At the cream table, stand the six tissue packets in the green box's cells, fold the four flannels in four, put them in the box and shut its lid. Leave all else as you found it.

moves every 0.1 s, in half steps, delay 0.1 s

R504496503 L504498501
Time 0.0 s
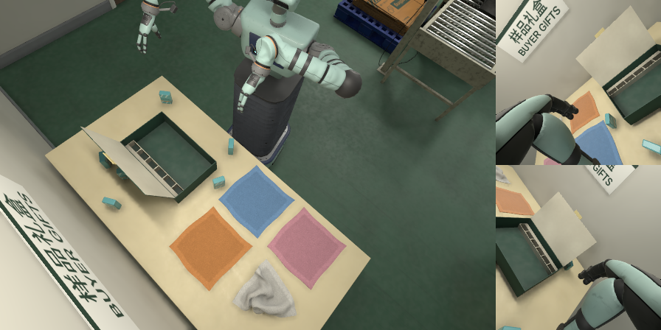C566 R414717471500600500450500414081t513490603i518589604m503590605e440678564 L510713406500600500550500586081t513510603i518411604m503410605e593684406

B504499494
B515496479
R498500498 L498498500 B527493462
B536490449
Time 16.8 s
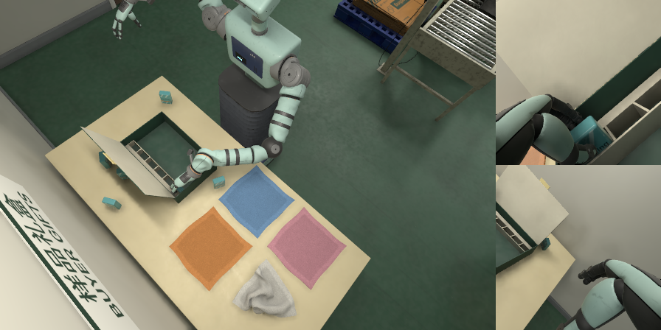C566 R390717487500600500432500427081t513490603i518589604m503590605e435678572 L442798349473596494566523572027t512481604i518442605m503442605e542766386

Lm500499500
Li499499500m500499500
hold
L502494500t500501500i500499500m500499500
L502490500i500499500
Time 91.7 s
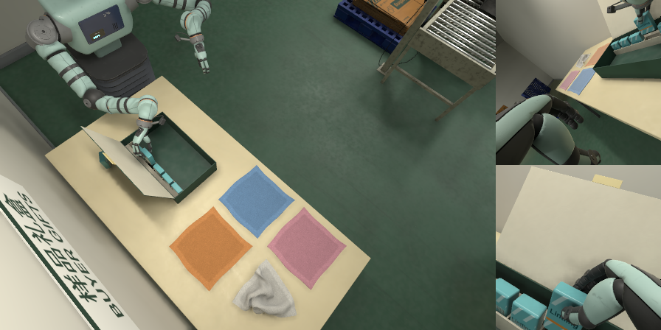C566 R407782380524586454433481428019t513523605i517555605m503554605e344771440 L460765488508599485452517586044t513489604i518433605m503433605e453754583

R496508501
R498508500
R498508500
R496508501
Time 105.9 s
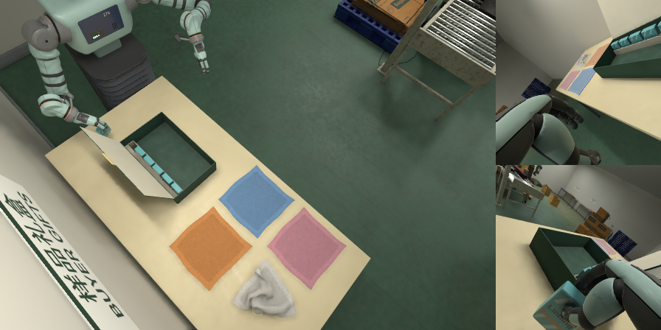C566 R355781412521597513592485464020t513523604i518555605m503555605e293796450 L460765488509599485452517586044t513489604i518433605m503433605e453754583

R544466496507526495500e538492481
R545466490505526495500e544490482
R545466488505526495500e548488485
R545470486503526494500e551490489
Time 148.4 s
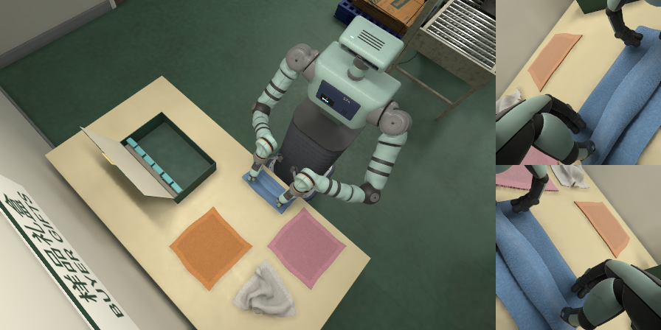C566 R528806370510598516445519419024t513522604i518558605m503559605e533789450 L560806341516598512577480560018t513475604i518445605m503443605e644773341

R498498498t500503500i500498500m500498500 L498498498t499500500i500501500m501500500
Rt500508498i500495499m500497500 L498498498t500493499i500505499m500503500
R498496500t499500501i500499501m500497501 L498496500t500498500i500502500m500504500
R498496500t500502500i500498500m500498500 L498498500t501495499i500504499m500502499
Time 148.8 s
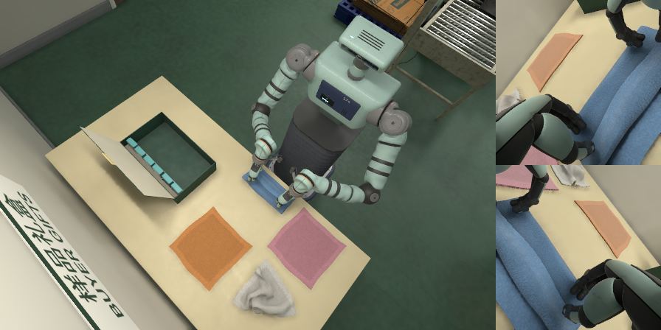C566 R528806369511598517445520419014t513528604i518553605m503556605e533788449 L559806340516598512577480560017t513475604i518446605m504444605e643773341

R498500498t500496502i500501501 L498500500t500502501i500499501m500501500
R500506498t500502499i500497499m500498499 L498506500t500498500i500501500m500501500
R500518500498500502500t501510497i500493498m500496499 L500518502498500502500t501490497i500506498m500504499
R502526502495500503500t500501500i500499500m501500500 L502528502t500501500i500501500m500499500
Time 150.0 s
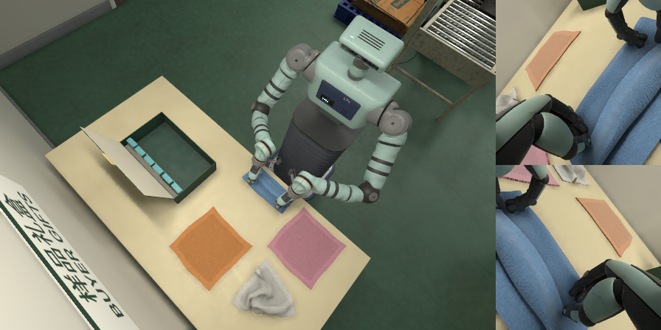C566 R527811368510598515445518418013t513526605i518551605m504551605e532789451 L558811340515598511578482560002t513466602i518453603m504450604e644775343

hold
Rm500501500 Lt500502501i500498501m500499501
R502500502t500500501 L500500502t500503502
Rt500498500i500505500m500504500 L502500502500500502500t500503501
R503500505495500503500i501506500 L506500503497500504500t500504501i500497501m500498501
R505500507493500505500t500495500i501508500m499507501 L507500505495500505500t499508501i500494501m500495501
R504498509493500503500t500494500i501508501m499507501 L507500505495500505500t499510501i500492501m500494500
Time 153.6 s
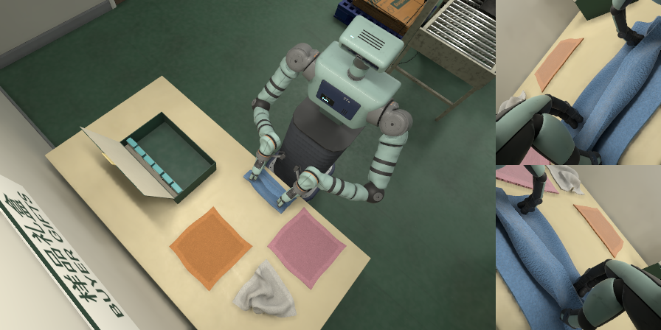C566 R530811373503600505445506417030t513518605i518560605m503562605e533792459 L562811342506600504579493561046t513491604i518432605m504432606e651778344

R503498507t500493500i500510500m500508500 Lm499500500
R503500507498500502500t500498500i500505500m500503500 Li500498500
R505500507t500493500i500511500m500509500
R505498505t500497500i500506500m500504500
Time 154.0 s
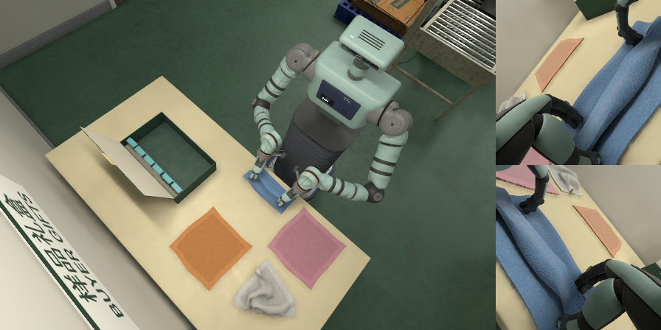C566 R531811374502600503444504417045t512511605i518568605m503569605e534793461 L562811342506600504579493561046t513491604i518431605m504432605e651778344

R503498505t500492500i500511500m500509500 Lm500499500
R503498505498500500500t500496500i500506500m500505500
R503498507498500502500t500491500i500511499m500510500
R503500507t500495500i500506499m500506500
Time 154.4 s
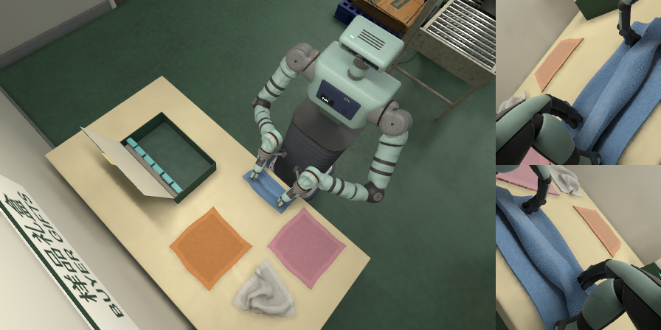C566 R531811375502600502444503417060t512505605i518578605m503577605e534793462 L562811342506600504579493561047t513491604i518431605m503431605e651778344

R505500507t500491500i500511498m500511499
Rt500492499i500509498m500512499
Ri500508498m500511499
Ri500501500 Li501499501
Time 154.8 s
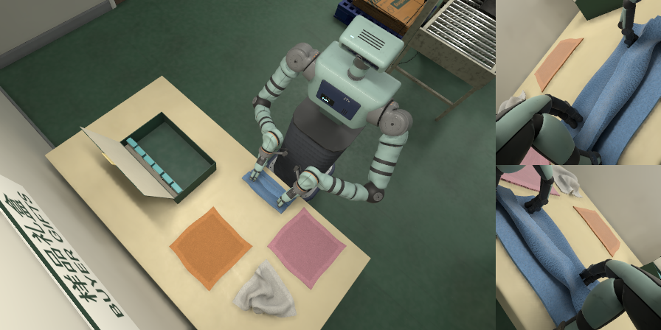C566 R532811376501600502444502417080t512495605i518589604m503588605e534794463 L562811342506600504579493561047t513491604i518431605m503431605e651778344

Ri500496502m500502500
Rm501500500
Ri500495501m501498500
Ri500496501m500497500 Li500498500
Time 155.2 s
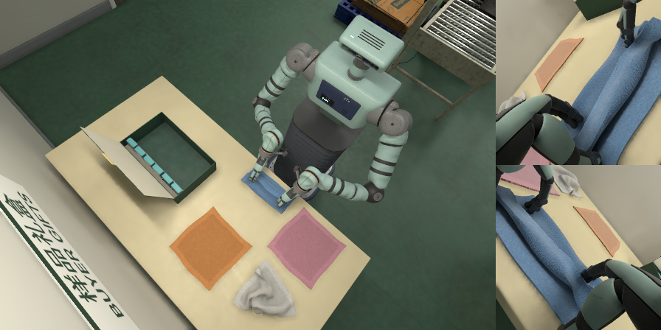C566 R532811376501600502444502417081t512493604i518590604m503593604e534794463 L562811342506600504579493561047t513491604i518431606m504431605e651778344

Ri500497501m500496501
Ri500498501m500496501
R502500500i500498501 Li500498499
Rm500497501 Lm500499500
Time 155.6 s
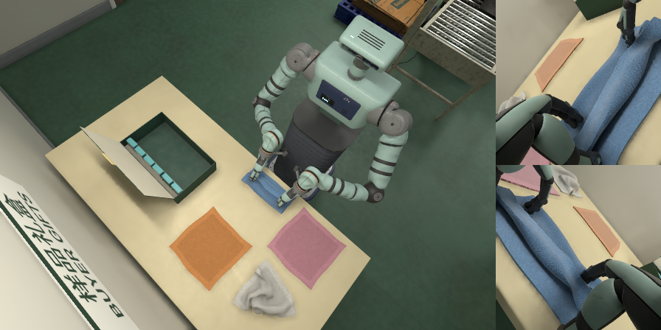C566 R532811376501600502444502417081t512493604i518586605m504590605e534794463 L562811342506600504579493561047t513491604i518431606m504431605e651778344

Rm500497500
Rm500497500
R500498502500500500500
Rm499497501
hold
Rt500501501i501499500m499496501 Lm499499501
R500494500 L500496500
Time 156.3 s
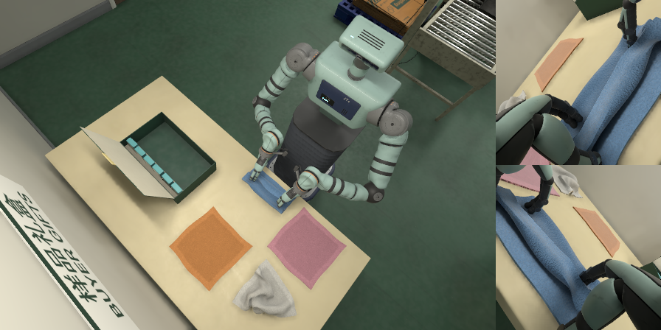C566 R532811376501600501444502417080t512493604i518585606m503586605e534794463 L562811342506600504579493561047t513491604i518430605m504431605e651778344

R498486498t500503501i500499500m500496500 L500492500
R497480495t500504501m501500500e492494488 L498486498
R497478495t500510502i499496501m500499500 L498484498m500499500
R496478497t500503500i500497500m500500499 L498482498i500501500
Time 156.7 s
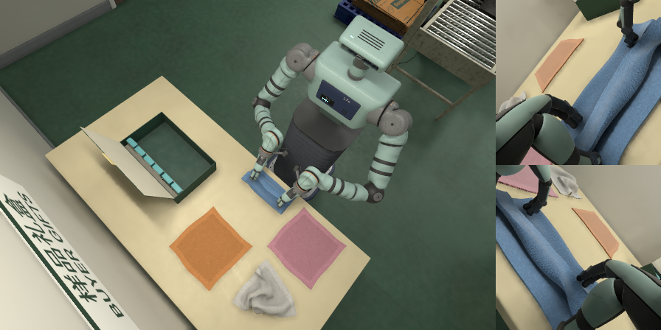C566 R531809375501600502444502417076t512495605i518584606m503583606e534793462 L562810342506600504579493561048t513491604i518430605m503430606e650778344

R496480497500502500500t500507501i500496501m500497500 L498482500m501500499e494488491
R491486494500504500500t500497499i500501499m500498500 L498482500
R487492493500504498500t500500499i500498499m500495500 L499484496500498500500t500499500
R487496493500506498500i500499499m500495500 L498488491500496500500t500495500i500503500m500501500
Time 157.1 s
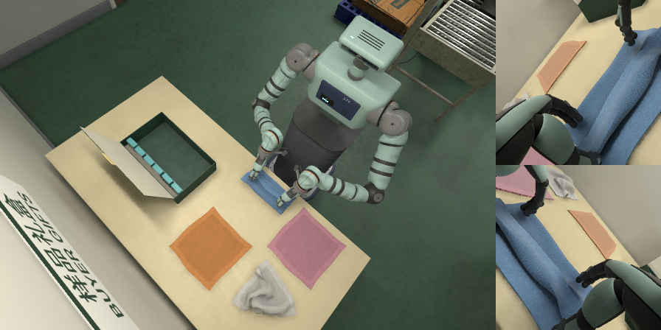C566 R530806374501600502443502418067t513501606i518580606m503581605e533793459 L561807341506600504579493561048t513491604i518430605m503430605e649776342

R487496493502506500500t500502499i500497499m500495500 L496492489500494500500t500497500m500502500
R485496491502506500500t500503500i500496500m500495500 L496496487500492500500t500495500i500503500
R487496491500506498500t500504500i500495500m500495500 L497496483500492500500t500489499i500507500m500504500
R487496493500506498500t500505500i500494500m500495500 L497496483500492500500t500499500i500503500m500504500
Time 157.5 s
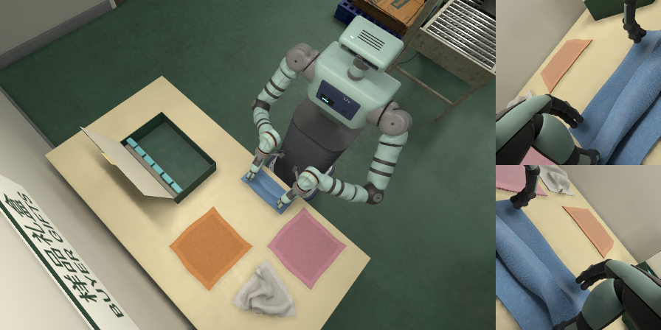C566 R527805372502600503440504420062t513501605i518577605m503575605e533792457 L560805339506600505576493565042t513487604i518433605m504432605e648775342

R487496493502506500500i500495500m500495500 L497496485500492500500t500495500i500504500m500503500
R487496493502506500500t500504500i500495500m500495500 L497496485500492502500t500502500i500501500
R485496493500506498500t500504500i500495500m500495500 L497496483500492502500t500498500i500502500
R485496493500506498500t500504500i500495500m500496500 L497496483500492500500t500491498i500506499m500503499
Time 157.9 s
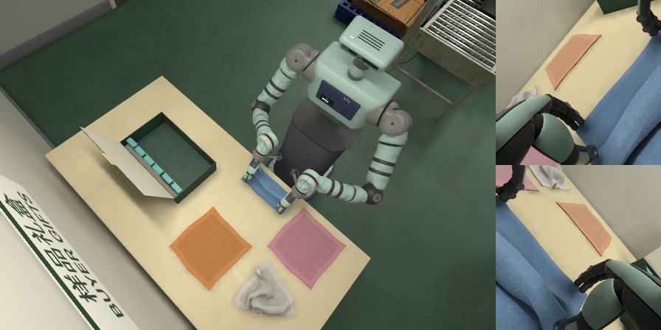C566 R523805370503600504436505423051t513506605i517571605m503569605e533791454 L559805335505600505572493569033t513482604i518438605m504435605e647774341

R487496491502506500500t500504500i500495500m500495500 L496498487500492500500t500500501i500502500m500504500
R487496491502506500500t500504500i500495500 L496500489500494500500t500497500i500502500m500502500
R487498493500504498500t500504500i500495500m500496500 L496502491t500504501i500498501m500501501
R489502494t500504500 L495502493m500501500
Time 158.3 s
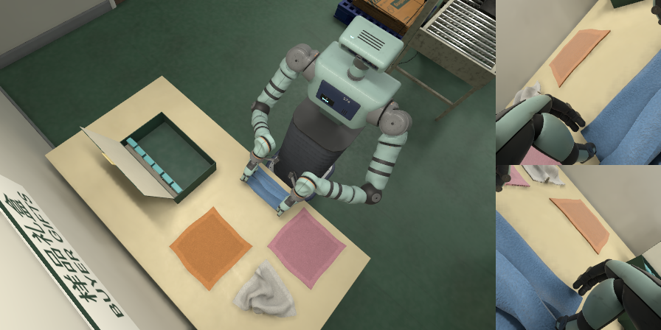C566 R520805368504600505433507426041t513511605i517565605m503564605e532789451 L558805331505600506568492573027t513479604i518441605m504438605e645774341

R491504492t500505500i500497500m500498500 L495504495m500501500
R493506493t500505500 L494502497m500501500
R495504495i500498500m500498500 L496500497t500501500
Rt501508499i500494499m500497499
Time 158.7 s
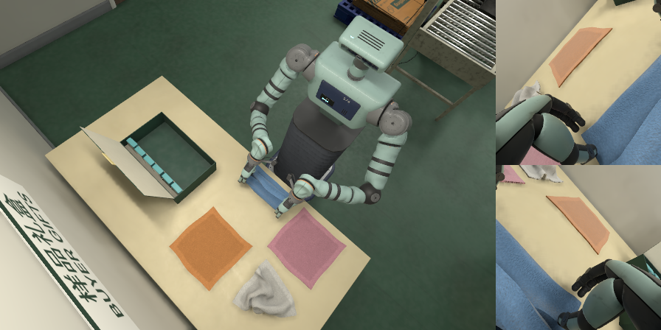C566 R518806366505600505432507427033t513516605i517561605m504561605e531788450 L557807330505600506568492573030t513481604i518439606m504439605e644774341

R500498502t500501500i501500500m500499500 L502498502
Ri500502500m500501500
hold
hold
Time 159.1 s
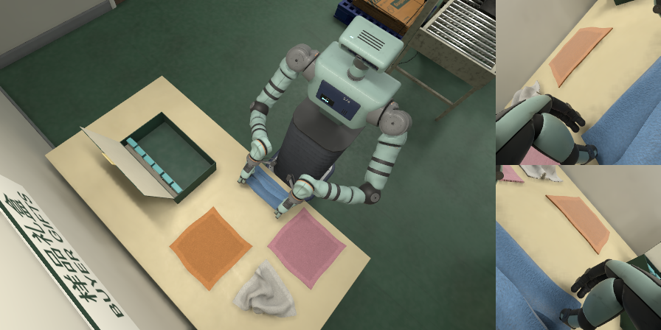C566 R517807366505600505432507427028t513519604i518559605m504560605e531788450 L556807329505600506568493573030t513482604i518439606m504439605e644774341

hold
R500502500 L500502500
R500508500 L500508500
R500512500 L500512500
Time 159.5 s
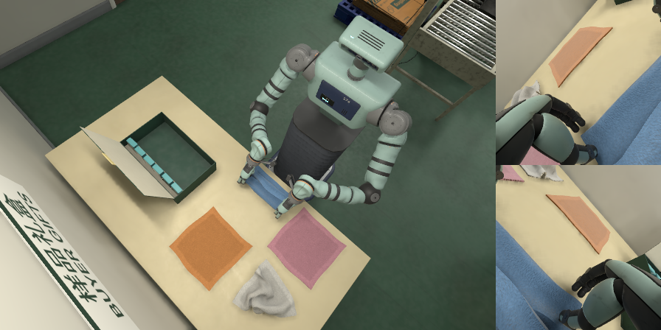C566 R517808365505600505432507427030t513518605i517561605m504561605e531788450 L556808329505600506568493573030t513482604i518439606m504439605e644774342

R500514500 L500512500
R500512500 L500512500
R500508500 L500510502
R502504500 L500504502
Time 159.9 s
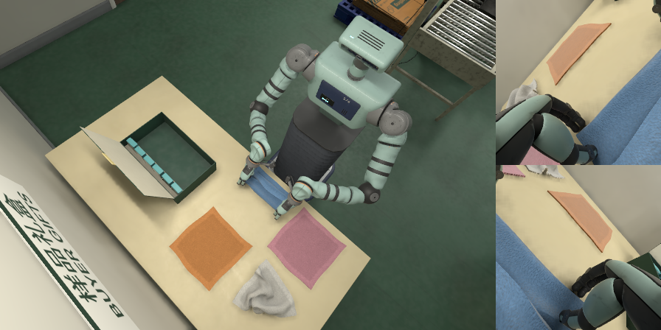C566 R517811365505600505432507427030t513518605i517561605m504561605e531788451 L556811329505600506568493573030t513482604i518439606m504439605e644775342

hold
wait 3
L502500502
R502500500
hold
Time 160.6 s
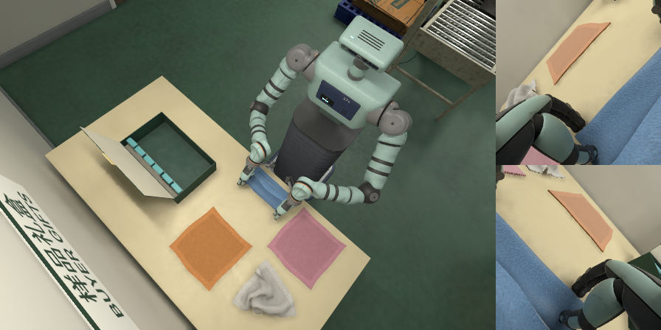C566 R517812365505600505432507427030t513518605i517561605m504561605e531788451 L556812329505600506568493573030t513482604i518439606m504439605e644775343

L500500500
R500500502
Rt501500500
L502500502
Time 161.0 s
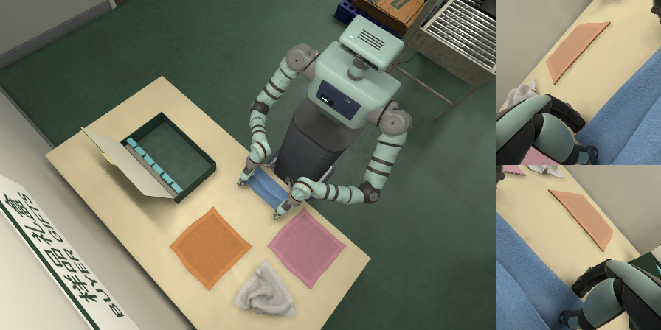C566 R517812365505600505432507427030t513518605i517561605m504561605e531788451 L556812329505600506568492573030t513482604i518439606m504439605e644775343

R502500502t500502500 Lt500498500i500502500
R502502502t501509498i500496499m500497499 Lt501492499i500506499m500502500
Rt501516496i500491498m500495498 Lt500498500i500502500m500501500
Rt502520494i500488497m500494498 Lt501492499i500505499m500503500
Rt502522492i500487496m500493498 Lt500500501i500501500m500502500
R500500500t502517494i500489497m500493499 L500500500t500497500i500503500m500501500
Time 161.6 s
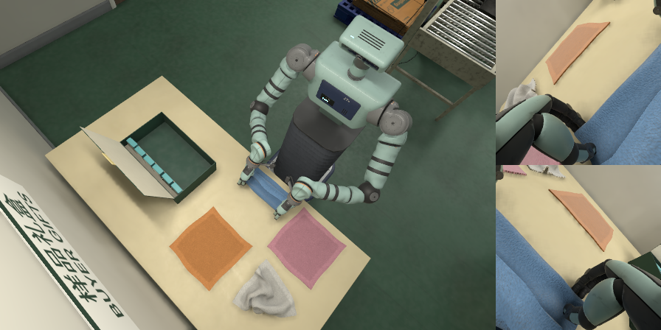C566 R517812365505600505432507427014t513529602i517554604m504557604e531788452 L556812329505600506568492573024t513479604i518443605m504441605e644775343

Rt501510497i500492498 Lt501489497i500507498m500504499
R502500500t500506499i500494499 Lt501482495i500511497m500506499
Rt500503500i499495499m500497500 Lt501486496i500508498m500505499
Rt499500501i499497500m500498500 L502502500t500494498i500504499
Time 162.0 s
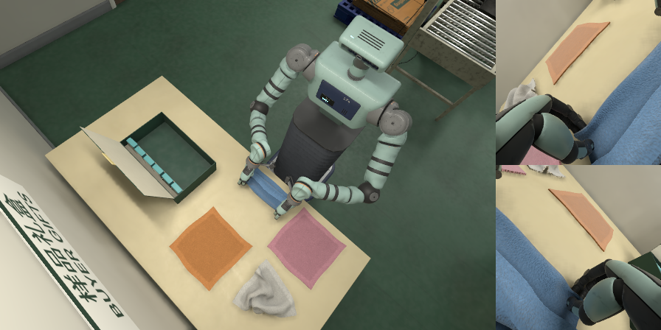C566 R517813365505600505432507427004t514536601i518552604m503553604e531788452 L556812329505600506568493573008t513469602i518450604m504446604e644775343

R502500502t499497501i500498500m500499500 Lt500500501i500502500
Rt499496501m500499500 Lt500502501i500501500m500500501
R500500502t499495502i500499500m500500501 Lt500503501i500500501
Rt499495502i500500501 Lt499504501
R502500502
